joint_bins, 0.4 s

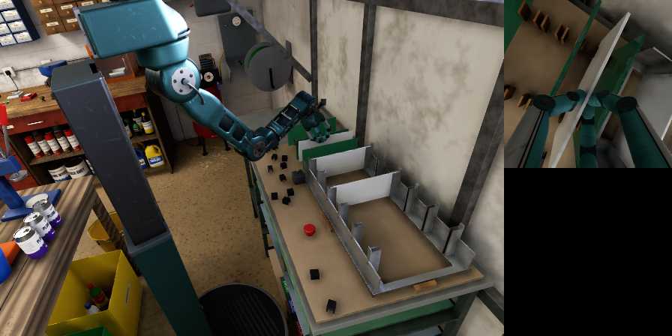R joints -10 28 81 25 -71 110, 640 117 121, 40 -14 -91, -32 -95 0, 0, tips 0 -12 152, 5 3 149, -5 3 149. Torso joints 768. Base. Camera -77 -730 766, 33 75 -57, 86 -49 -14

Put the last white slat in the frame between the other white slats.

131 140 163 126 84 146 106 128 128 128 128 128 128 128 128 128 128 128 128 128
